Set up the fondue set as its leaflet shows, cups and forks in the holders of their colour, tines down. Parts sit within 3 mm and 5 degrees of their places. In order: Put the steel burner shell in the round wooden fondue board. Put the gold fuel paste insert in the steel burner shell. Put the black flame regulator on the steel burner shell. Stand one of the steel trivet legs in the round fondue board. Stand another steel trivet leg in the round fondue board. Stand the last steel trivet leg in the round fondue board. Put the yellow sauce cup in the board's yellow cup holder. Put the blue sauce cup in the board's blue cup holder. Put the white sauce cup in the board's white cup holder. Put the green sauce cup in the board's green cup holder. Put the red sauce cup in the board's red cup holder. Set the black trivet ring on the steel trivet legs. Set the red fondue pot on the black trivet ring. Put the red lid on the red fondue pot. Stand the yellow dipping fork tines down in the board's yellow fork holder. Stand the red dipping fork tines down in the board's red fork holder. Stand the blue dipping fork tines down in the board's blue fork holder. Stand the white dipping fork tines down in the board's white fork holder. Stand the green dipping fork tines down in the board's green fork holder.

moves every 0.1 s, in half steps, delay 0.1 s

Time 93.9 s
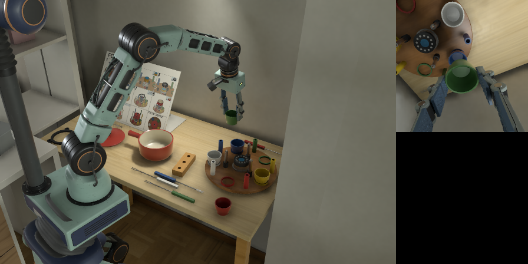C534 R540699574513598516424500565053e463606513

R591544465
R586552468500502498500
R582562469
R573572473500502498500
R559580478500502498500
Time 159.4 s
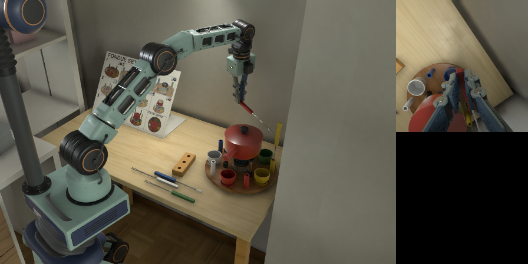C534 R542686592502599512582492557011e469620531

R485436426521524515500
R489450421523524514500
R489464419525524515500
R490472415525524515500
R493482414526522513500
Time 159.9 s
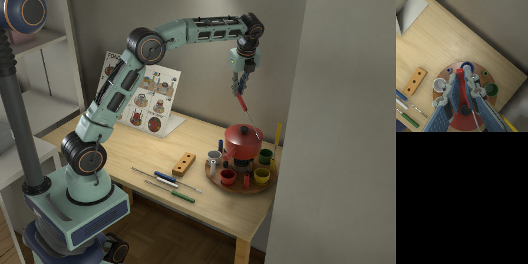C534 R538672571494594534594494534011e461604510

R494490416528520511500
R496496417531518510500
R498500417531518510500
R499502419531516508500
R500506424531514508500
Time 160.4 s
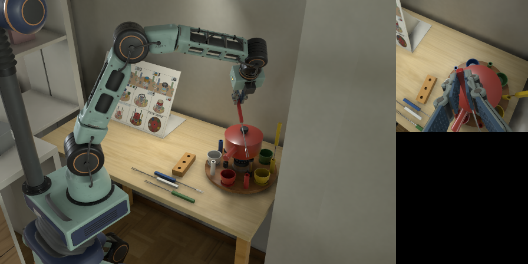C534 R537670549494580560599496515011e455597495

R504508427533514506500
R507510432533512506500
R508512436534512504500
R510514443534510504500
R515516448534508502500
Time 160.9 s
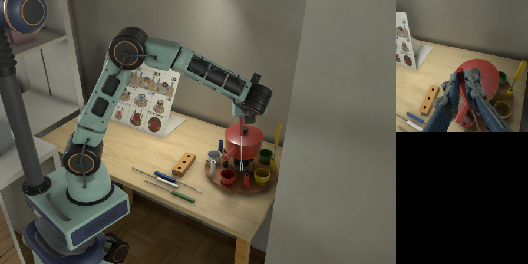C534 R538673530500556583600498501011e460599485

R519516455534508502500
R524516463534506502500
R525514473533504500500
R522512485525504500500
R515506491516502500500
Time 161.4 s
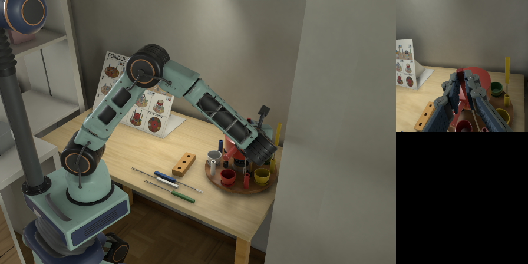C534 R544677520504528596600500496011e473608476

R507502496508502500500
hold
hold
hold
R501504502
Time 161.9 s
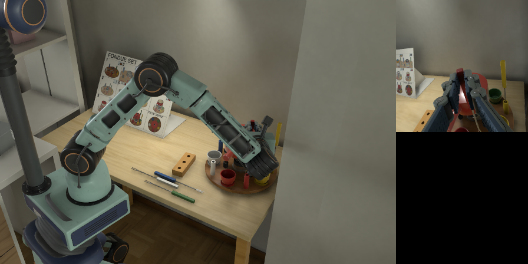C534 R545677519505523597600501494011e475610475

R501510502500498498500
R501512502
R500512500
R500512500
R500514500
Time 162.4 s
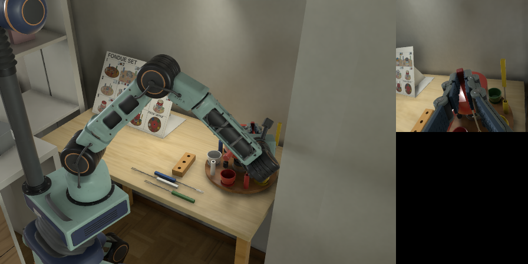C534 R546680519505523597600500495011e476612475

R500522500
R500528500
R500534500
R500536500
R501536504
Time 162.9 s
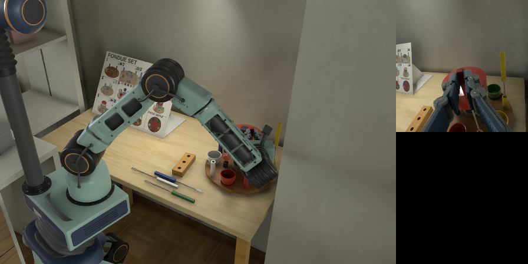C534 R546687520505523597600500495011e480615474

R502532509496502501500
R500526510
R500518510496500499500
R500512506
R501508504
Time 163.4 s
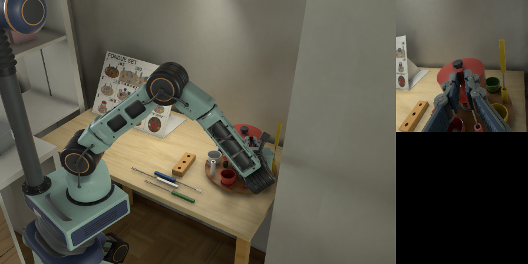C534 R546694521505526596600500495011e482616475

R500506502
hold
hold
R500500500502500500513
hold
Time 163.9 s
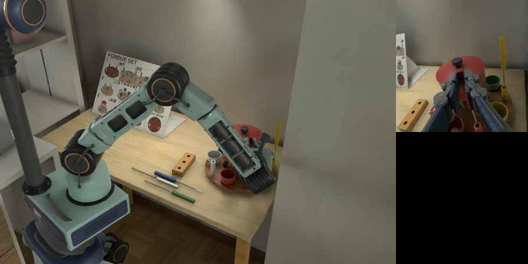C534 R546695522505526596600500495011e482617475

hold
hold
hold
hold
R499496485
R495490470500498500500
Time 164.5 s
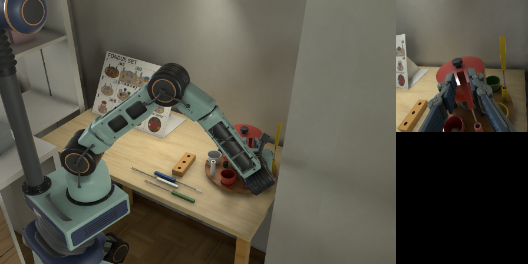C534 R546695521505525597600500495024e482617475

R479486460492494500500
R460484461482486500500
R438486476475480500500
R425492494473478500500
R419498504472478497500
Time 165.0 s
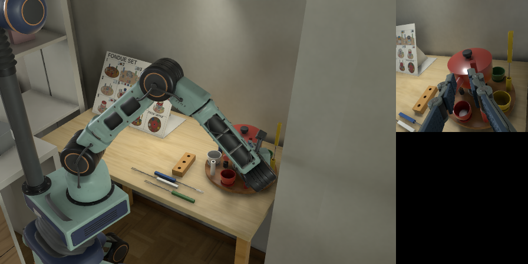C534 R536692513495538592600500505024e474609476

R417502510470476497500
R420506517468476496500
R421508520468476494497
R420510521471476493497
R422512522473476493500
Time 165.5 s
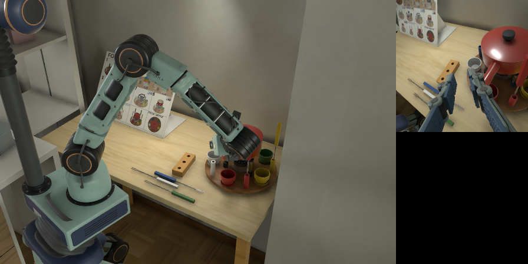C534 R514693517480562576597499526022e457598484

R426514525473476491500
R426518525471476491500
R427520527472476489500
R429522528472478487500
R431526530474478487500
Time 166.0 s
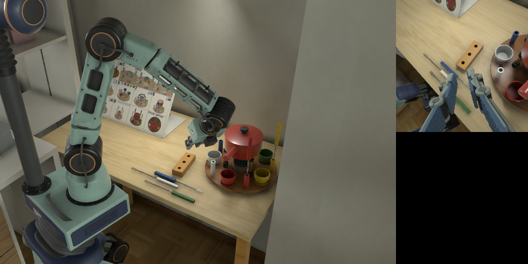C534 R494697524473581552589499546021e437591488

R433530531475478485500
R436534532475476484500
R438538532475476484497
R445542532478478482497
R449548533480478481497
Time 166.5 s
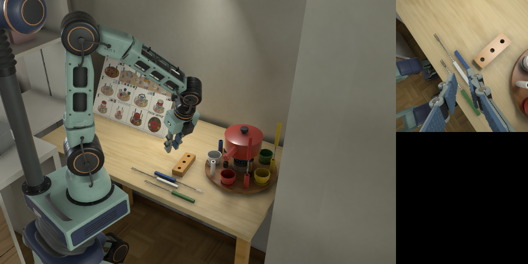C534 R476707532478594526577500564019e425589489

R453552534480478481500
R459558533480478481500
R465564533481478479500
R474566529483480477500
R485568529485480478500
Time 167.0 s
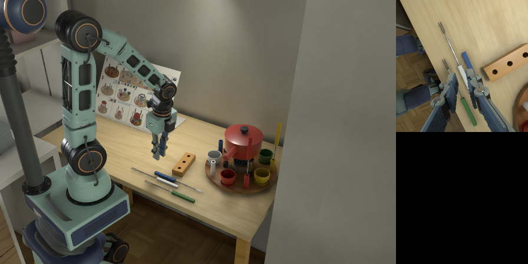C534 R465723541494600504562500579018e428590496

R491566527486482480500
R497556522493488488500
R499538512498494493500
R501520504
R500506502500498498500
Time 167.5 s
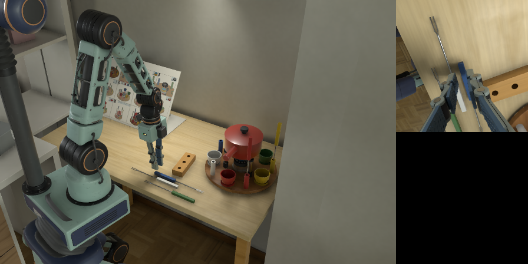C534 R463737546507600495552500585018e435593509

hold
hold
hold
hold
R500498500496500499500
R502498500490500498500
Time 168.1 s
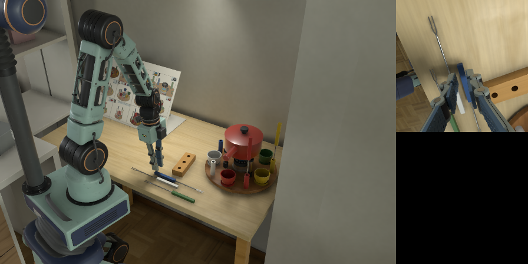C534 R463737546508600495551500586018e435593509

R501496502483500494500
R499496504478498490500
R499496504476498490500
R501498504476500490500
R501500502482500491500
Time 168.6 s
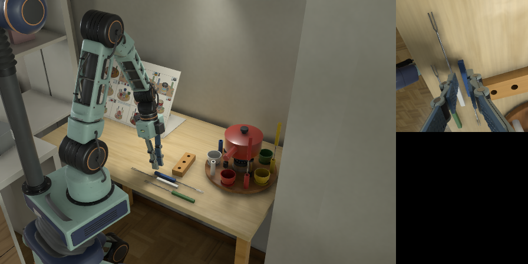C534 R464736547515596478551512585018e435597518

R500500502487498495500
hold
R500500500498500500500
R500500500
hold
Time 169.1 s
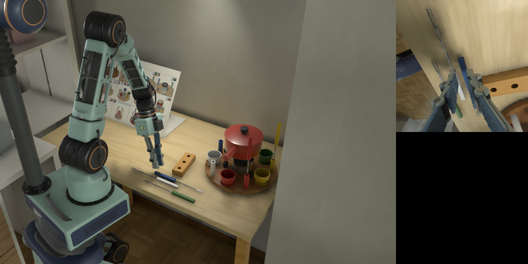C534 R464736547518594470551517584018e435598522

R500500500
R500500498505500497500
R499500498509500496507
R497500497515500491500
R499502498517500488500
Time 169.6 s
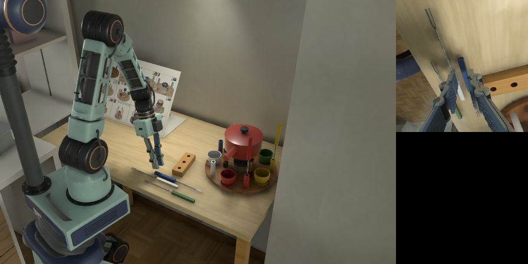C534 R464736547521595476552510585025e433596519

R499502498515500491500
R499502498510500494500
R500502500505500497500
R500500502502500499500
hold
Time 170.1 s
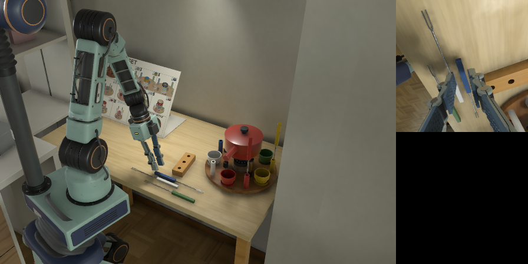C534 R463737547526595484552500585025e430595516

hold
R500500500500500500495
hold
hold
hold
hold
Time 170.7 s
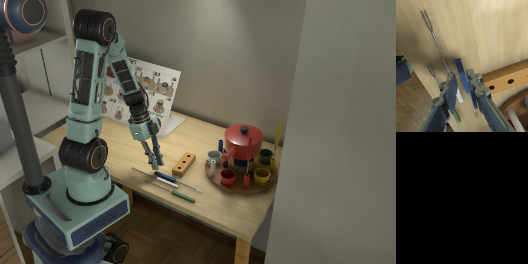C534 R463737547527595484552500585020e430595516

hold
R498510500
R498520501
R497532503
R497536505
R497530503
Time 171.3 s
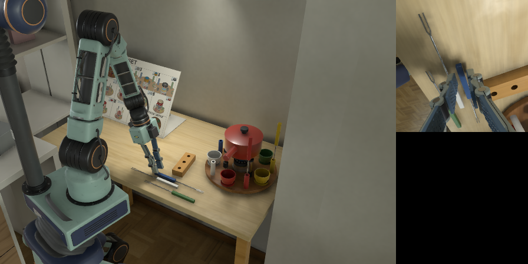C534 R463743547526595484552500585020e431597522

R500520500
R500510500
hold
hold
R500500500500498500480
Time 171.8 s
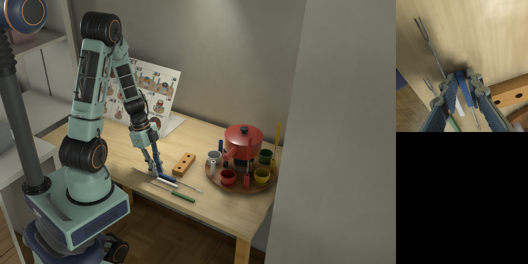C534 R463745547527595484552500585020e431599525

hold
hold
hold
hold
hold
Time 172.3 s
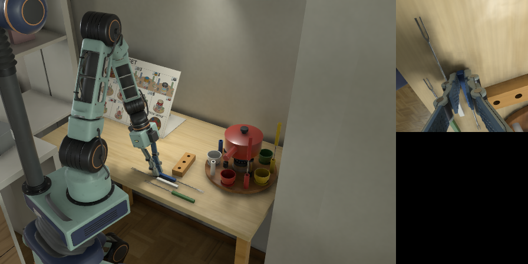C534 R463745547527595484551500586011e431599525

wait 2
R500484500
R497466503501496502500
R491446512504486509500
R485432519507478514500
R486424523508472516500
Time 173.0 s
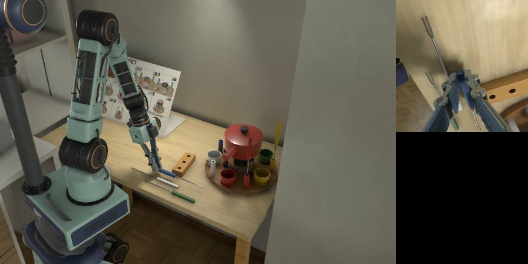C534 R461737549524596488545500589011e429593512

R488426522506470518500
R494434523504468517500
R498438524504466517500
R503444521502468517500
R505448520502468517500
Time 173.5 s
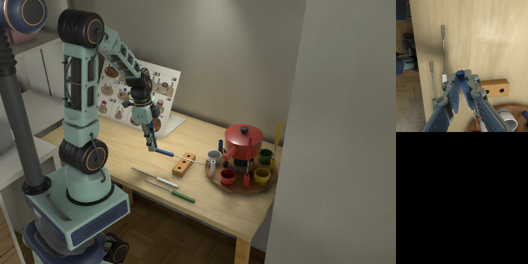C534 R459718555510599498518500598011e424589497

R510454519502466517500
R513458516500466516500
R515462514498466516500
R517466515498466516500
R519470513497468514500
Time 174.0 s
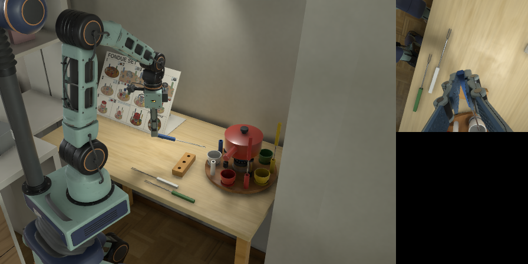C534 R462706560495600499486500599011e426590498

R521472514497468514500
R522472512496466516500
R522474512494466515500
R526476511493466513500
R526480511493466513500
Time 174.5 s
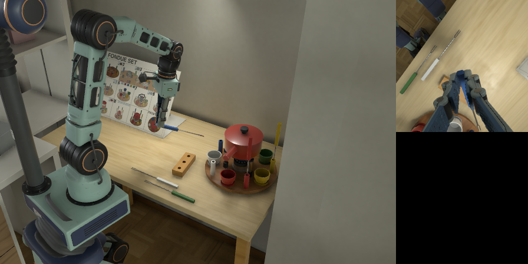C534 R468698563482598491456500590011e435593505

R524480510493468513500
R527480509491468512500
R529482509489466510500
R529484509489466510500e543526533
R527484509489468510500
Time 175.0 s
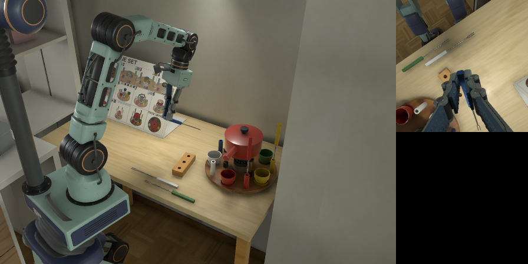C534 R475693566477594477430500572011e446598515

R529484507487468509500
R529486507487466509500
R529486509487466509500
R529486507486468507500
R529486507484468504500
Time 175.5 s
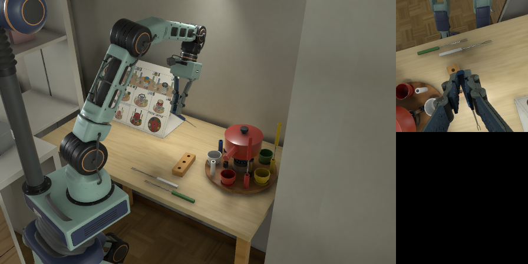C534 R483688568478589459412500547011e455607525

R531488508484466504500
R529488507484466504500
R530488505484466504500
R529488507485466502500
R529488507485468501500
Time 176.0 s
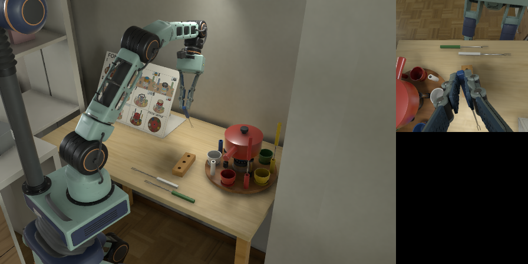C534 R492684570490580442401500517011e458616535

R529488507484468500500
R530490505484466500500
R529492507484466498500
R529488507484466496500
R529488507484466496500e479506519
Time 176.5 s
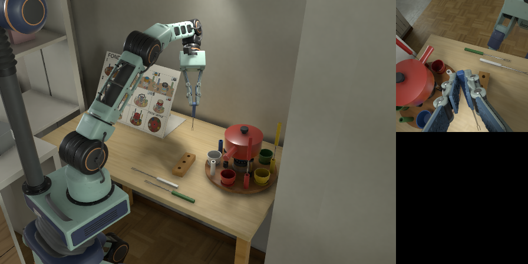C534 R500681572510571430401500486011e456621542

R527490507484468496500e473500518
R527490507483466494500e469494515
R529490507485466492500e473490508
R527490507485466492500
R525492506487466493500
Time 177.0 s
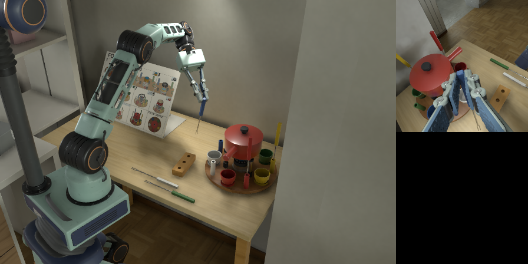C534 R507679574536559427410500456011e449619545

R525492508487468493500
R525492508488468491500
R525494508488466491500
R523494508490466489500
R523494508490466489500
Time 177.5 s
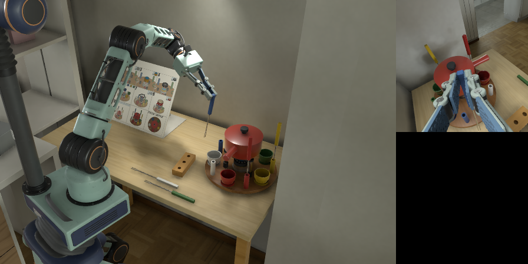C534 R514677576561547436428500430011e444614542

R522496510491466487500
R520496509491466487500
R518498509492468490500
R517498506494470490500
R511500505498478493500
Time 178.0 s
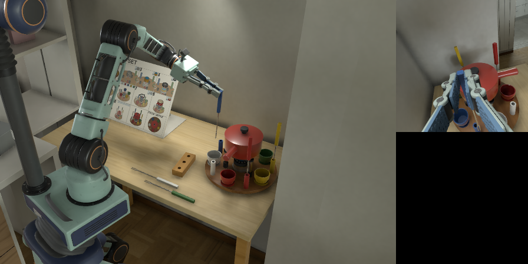C534 R520676578583534455453499412011e440608536

R507500504499484496500
R503500503499492498500
hold
R500500500
hold
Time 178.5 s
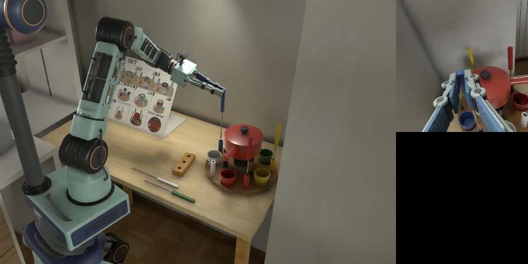C534 R521676579588531463462500408011e439606534

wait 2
R500504498
R500510498
R500512498
R500512500
R500512500
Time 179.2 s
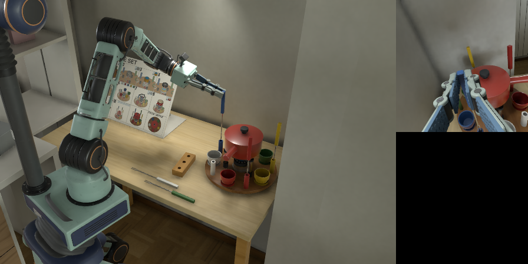C534 R521678578588531463461500408011e440607535

R500514500
R500522500
R500528500
R500534500
R500538500
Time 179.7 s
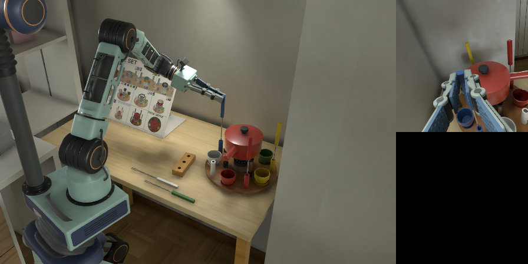C534 R521683578588531463461500408011e441609538

R502536499
R507532496500500502500
R509524496501500502500
R509516496501500502500
R507512498
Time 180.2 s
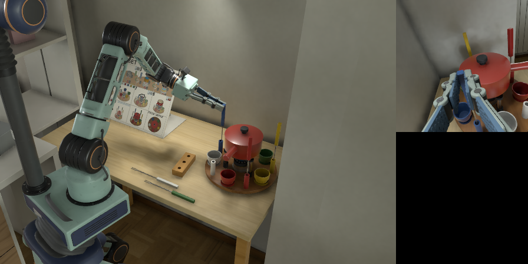C534 R523692578587532463461500408011e443612540

R504510499
hold
hold
hold
R502500499500500498513
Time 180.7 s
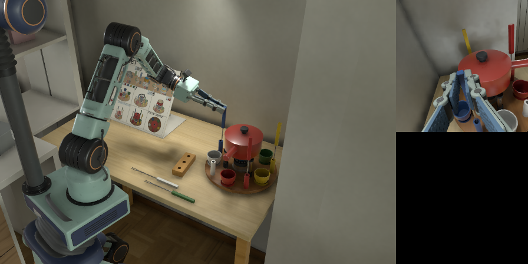C534 R523693578587533464461500408011e443612540

hold
hold
R498500501498500500500
hold
R500500500
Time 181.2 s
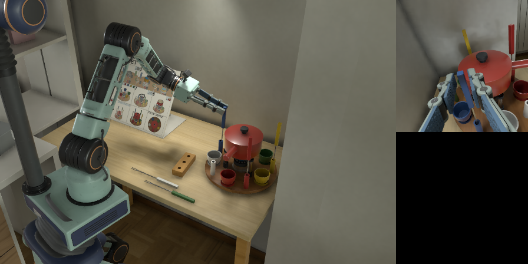C534 R524693578587532463461499408024e443613541

hold
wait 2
R484494506
R468490513501500502500
R451492515505500512500
R440498508509502521500
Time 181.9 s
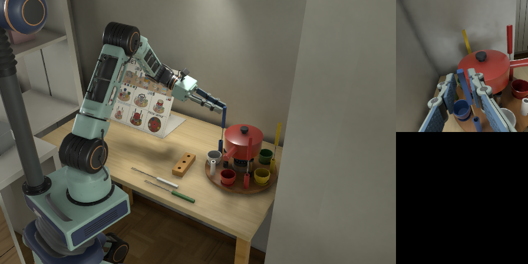C534 R519692579587534464462500408024e441611539

R434502492513504530500
R434508475514504534500
R438510460516504535500
R441512454516504535500
R444516451516504537500
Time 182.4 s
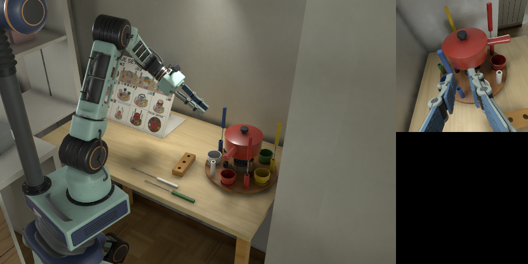C534 R502694574573561468459500409024e436600524

R447518448516506537500
R450520444516506535500
R454524445516504535500
R456528444516504537500
R458530444516504537500
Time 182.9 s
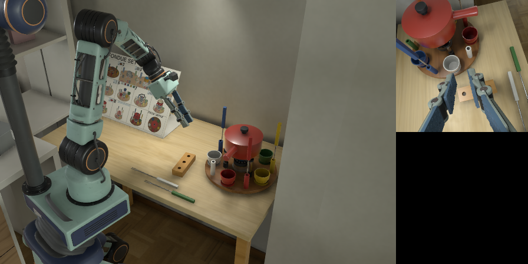C534 R488699559548585477456500410024e430591505

R462534445516504535500
R466538446517504533500
R470544447516506535500
R475546451516504535500
R481552454518504533500
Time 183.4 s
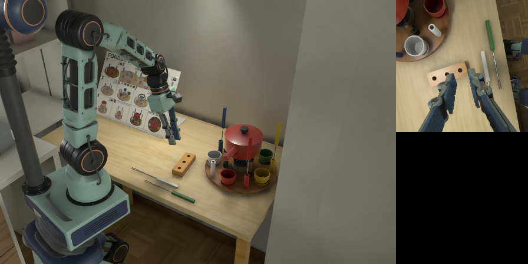C534 R479710545518598490453500412024e425589494

R485556453518504533500
R492560459518504533500
R497562464518504533500
R501564471517502531500
R506562477516502527500
